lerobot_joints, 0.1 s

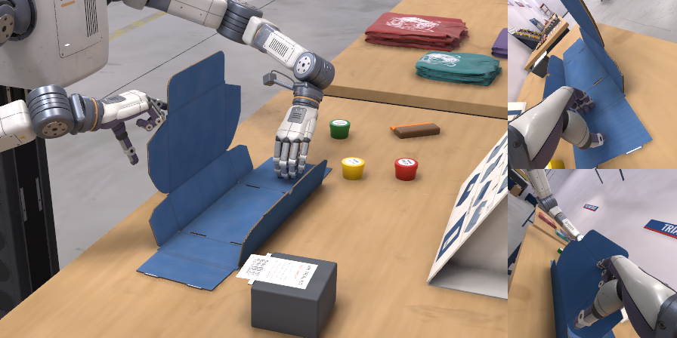R joints -17 54 10 136 97 -42 -43, 389 -173 991, 35 50 -79, 37 71 60, 76, tips 15 -12 123, 14 114 120, 6 43 74, -10 40 66, -21 39 60. L joints 58 41 -71 82 100 -63 -64, 539 151 817, 1 0 -100, 4 100 0, 53, tips 15 -12 125, 21 -81 125, 4 -80 125, -12 -81 122, -28 -83 109. Torso joints 694. Base. Camera 1137 -1439 1571, -36 84 -41, 92 39 0
{"right_j1.pos": -17.1, "right_j2.pos": 53.6, "right_j3.pos": 9.6, "right_j4.pos": 136.0, "right_j5.pos": 97.4, "right_j6.pos": -42.1, "right_j7.pos": -43.0, "right_grip.pos": 79, "right_thumb_x.pos": 15.0, "right_thumb_y.pos": -12.3, "right_thumb_z.pos": 122.9, "right_index_x.pos": 14.5, "right_index_y.pos": 114.2, "right_index_z.pos": 119.8, "right_middle_x.pos": 6.2, "right_middle_y.pos": 43.4, "right_middle_z.pos": 74.1, "right_ring_x.pos": -9.7, "right_ring_y.pos": 39.9, "right_ring_z.pos": 65.9, "right_little_x.pos": -21.5, "right_little_y.pos": 38.9, "right_little_z.pos": 59.6, "left_j1.pos": 57.6, "left_j2.pos": 41.4, "left_j3.pos": -71.3, "left_j4.pos": 81.7, "left_j5.pos": 100.0, "left_j6.pos": -63.3, "left_j7.pos": -64.4, "left_grip.pos": 55, "left_thumb_x.pos": 15.0, "left_thumb_y.pos": -12.4, "left_thumb_z.pos": 124.8, "left_index_x.pos": 20.7, "left_index_y.pos": -80.7, "left_index_z.pos": 125.3, "left_middle_x.pos": 3.6, "left_middle_y.pos": -80.4, "left_middle_z.pos": 125.3, "left_ring_x.pos": -12.4, "left_ring_y.pos": -81.0, "left_ring_z.pos": 121.7, "left_little_x.pos": -27.8, "left_little_y.pos": -82.9, "left_little_z.pos": 109.4, "t1.pos": 693.7, "forward.pos": 0.0, "left.pos": 0.0, "turn_left.pos": 0.0}

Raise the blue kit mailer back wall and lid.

{"right_j1.pos": -0.8, "right_j2.pos": 52.5, "right_j3.pos": -9.0, "right_j4.pos": 130.1, "right_j5.pos": 70.6, "right_j6.pos": -43.4, "right_j7.pos": -20.9, "right_grip.pos": 73, "right_thumb_x.pos": 14.7, "right_thumb_y.pos": -12.5, "right_thumb_z.pos": 123.3, "right_index_x.pos": 15.5, "right_index_y.pos": 104.1, "right_index_z.pos": 123.8, "right_middle_x.pos": 6.2, "right_middle_y.pos": 43.5, "right_middle_z.pos": 74.2, "right_ring_x.pos": -9.7, "right_ring_y.pos": 40.1, "right_ring_z.pos": 65.8, "right_little_x.pos": -21.2, "right_little_y.pos": 39.0, "right_little_z.pos": 59.5, "left_j1.pos": 55.7, "left_j2.pos": 40.2, "left_j3.pos": -71.2, "left_j4.pos": 78.6, "left_j5.pos": 101.4, "left_j6.pos": -62.8, "left_j7.pos": -68.2, "left_grip.pos": 40, "left_thumb_x.pos": 9.6, "left_thumb_y.pos": -21.6, "left_thumb_z.pos": 124.4, "left_index_x.pos": 21.2, "left_index_y.pos": -82.0, "left_index_z.pos": 126.4, "left_middle_x.pos": 4.0, "left_middle_y.pos": -79.6, "left_middle_z.pos": 125.7, "left_ring_x.pos": -12.3, "left_ring_y.pos": -81.1, "left_ring_z.pos": 121.7, "left_little_x.pos": -27.8, "left_little_y.pos": -83.1, "left_little_z.pos": 109.3, "t1.pos": 692.1, "forward.pos": 0.0, "left.pos": 0.1, "turn_left.pos": 0.0}
